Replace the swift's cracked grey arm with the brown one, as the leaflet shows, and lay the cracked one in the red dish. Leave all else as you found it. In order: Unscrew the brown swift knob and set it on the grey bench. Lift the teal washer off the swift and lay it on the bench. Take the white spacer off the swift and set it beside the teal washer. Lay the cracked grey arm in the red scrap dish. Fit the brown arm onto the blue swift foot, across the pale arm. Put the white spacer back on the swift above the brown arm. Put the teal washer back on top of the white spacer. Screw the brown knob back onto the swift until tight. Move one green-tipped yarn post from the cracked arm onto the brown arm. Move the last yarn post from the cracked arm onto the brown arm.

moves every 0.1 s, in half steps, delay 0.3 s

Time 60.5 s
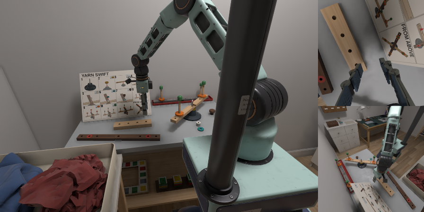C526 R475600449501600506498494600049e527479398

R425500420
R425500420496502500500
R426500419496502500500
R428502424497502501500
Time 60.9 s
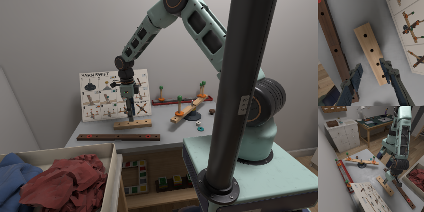C526 R458600431501600503501497600049e519480391

R435504428497502501500
R451508447497502501500
R470512467
R486516486
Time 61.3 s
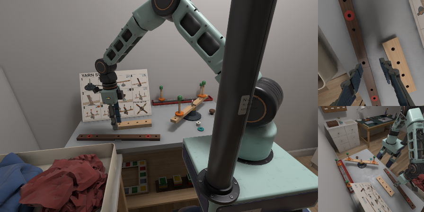C526 R443600414501600501503499600049e510482386

R495518496
hold
R502502501
hold
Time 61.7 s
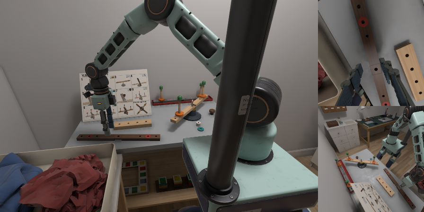C526 R439604410500600500503500600049e506485385

hold
R498512506
R498524510
R498536510
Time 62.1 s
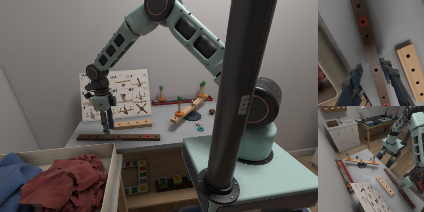C526 R439604410500600500503500600049e506485385

R500538506
R499534504
R499528502500502500460
R500514500500502500460
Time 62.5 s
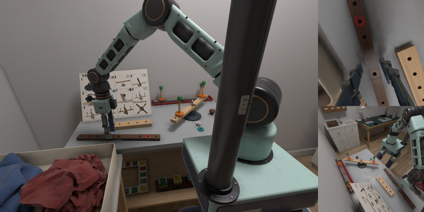C526 R438611411500600500503500600049e504489387

R500504500500500500460
R500500500500498500461
hold
hold
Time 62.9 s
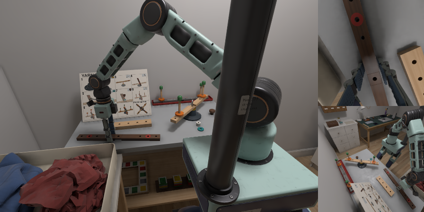C526 R438615412500600500504500600034e503491388

hold
hold
R500488500
R500474500
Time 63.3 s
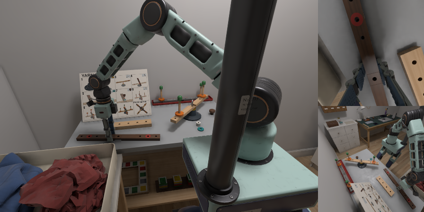C526 R438615412500600500503500600033e503491388

R502460501
R506450502500502500500
R518436509500506500500
R532422516500510500500
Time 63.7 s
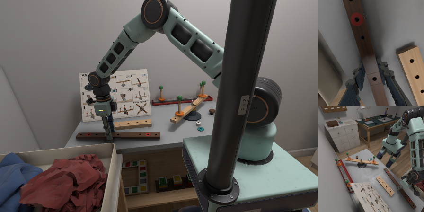C526 R438610412500600500503500600033e504488387

R551418524500514500500
R563424530500518500500
R572432536498520499500
R576436537498520499500
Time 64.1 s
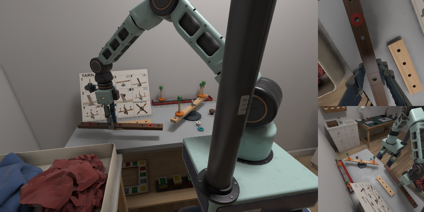C526 R445594415499600501510500599033e514478384

R579442539499520497500
R583446540499520497500
R584450543501520498500
R586452543501520498500
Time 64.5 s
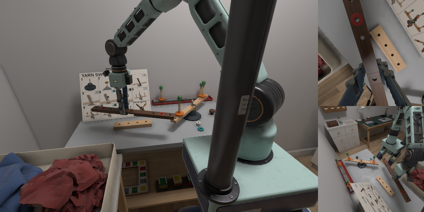C526 R462580423499600500525500597033e527469381

R587454541499518497500
R586458543498516499500
R587462546500514500500
R589466547501510498500
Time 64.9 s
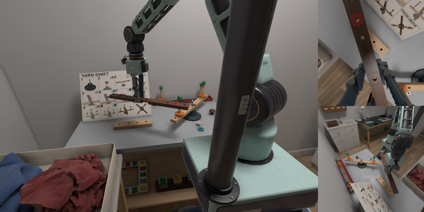C526 R480570432500600500539500592033e538463378

R589476549
R592488552
R591504554
R590518556
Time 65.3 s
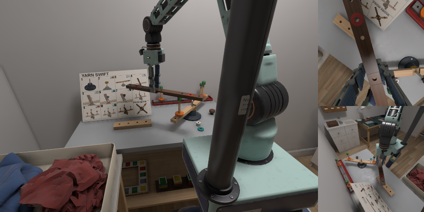C526 R500563442500600500546500589033e546460376

R586528556500506500500
R586534556500510500500
R583538553501514498500
R579544551503516499500
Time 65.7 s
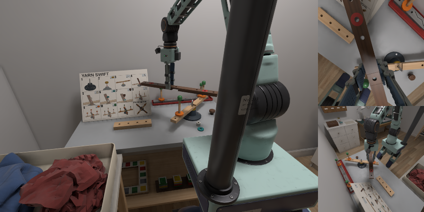C526 R519566454499600499547501588033e551461381

R570550546503516499500
R561554538501514498500
R538548523501508498500
R517538511
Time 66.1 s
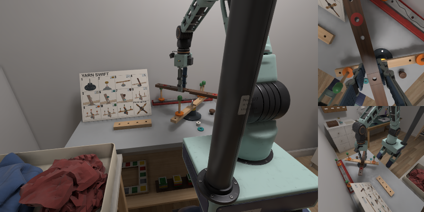C526 R536575465499600500557501582033e554465390

R503528503
R500520500
R500510500
hold
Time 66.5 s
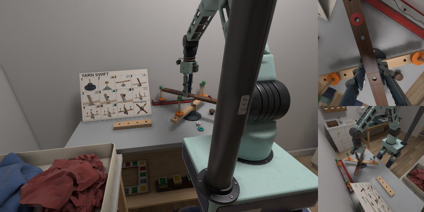C526 R542584469500600500560500580033e555469395

hold
R498498499500502500500
R500500500
R501504503
R501508503
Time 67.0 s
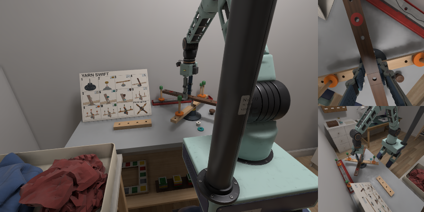C526 R542586469500600500560500580033e555469396

R500510500
R500510500
R500510500
R500510500
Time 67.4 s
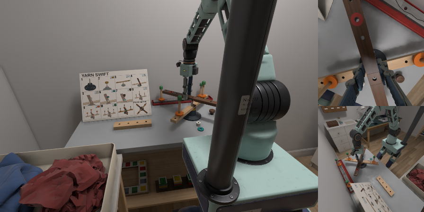C526 R542587469500600500560500580033e555470397

R500510500
R500510500
R500510500
R500510500500502500500
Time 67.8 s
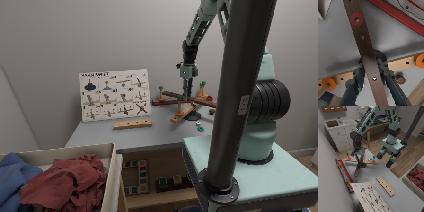C526 R542589469500600500560500580033e555471398

R500510500
R500510500
R500510500
R501512498
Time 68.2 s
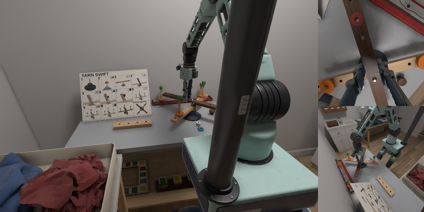C526 R542592469500600500561500579033e554472399

R501512498
R500508500
R500506500
R500506500
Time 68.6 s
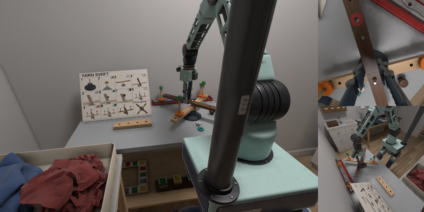C526 R542595469500600500561500579033e554473400

R500508500
R500508500
R500506500
R500506500
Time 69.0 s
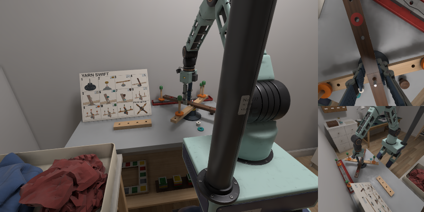C526 R542596469499600500561500579033e554473401

R500508500
R500508500
R500506500
R500506500
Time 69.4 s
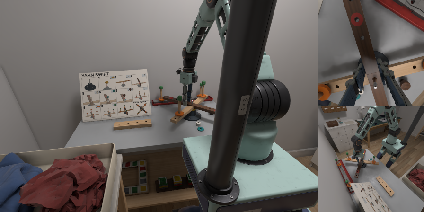C526 R542598469499600500561500579033e554474402

R500506500
R500500500
hold
hold
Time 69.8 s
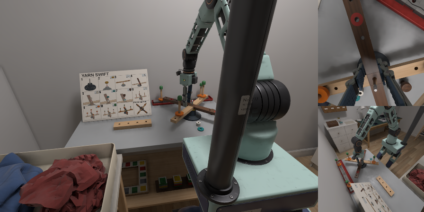C526 R542600469500600500561500579033e554475403

hold
hold
hold
R500498500500500500515
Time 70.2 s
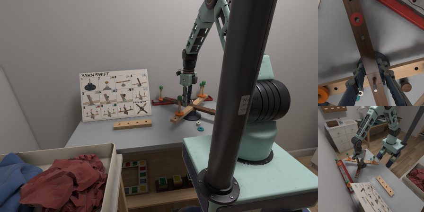C526 R542600469500600500561500579033e554475402

R500500500
hold
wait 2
R501492498
R501482498
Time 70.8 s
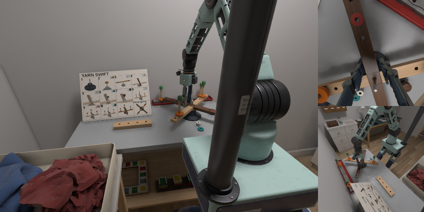C526 R542600469500600500561500579048e554475402

R500468500
R499454502
R499446497
R500446494500504500496
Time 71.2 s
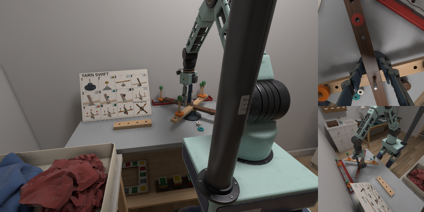C526 R542597469500600500561500579048e554473401

R507454477500518500500
R517464451498536499494
R526484426498550499500
R528510414500560500500
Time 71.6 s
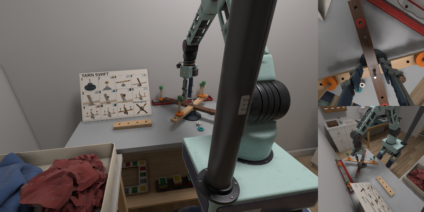C526 R542586468500600501563500577044e555468394

R528536414500560500500
R525552422498554499497
R525562435497546501500
R524562447500536500500
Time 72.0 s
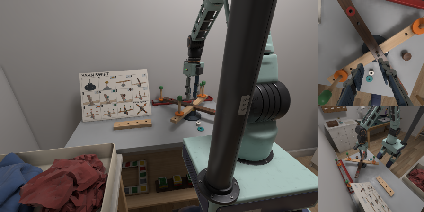C526 R547585452500600501588500547041e555461382

R519554462498524499500
R510542480498512499500
R504528495
R501520498
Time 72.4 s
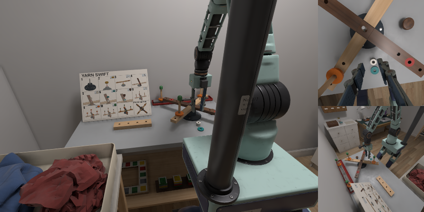C526 R553598438500600501599500517038e555461383

R498512499
R500506500
hold
hold
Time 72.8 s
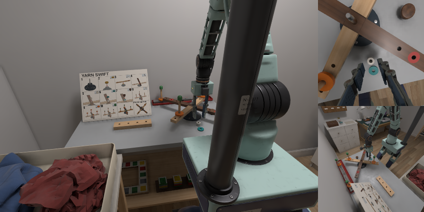C526 R553604437500600500599500514038e555463386

R500502500
R498510499
R498522499
R499532502
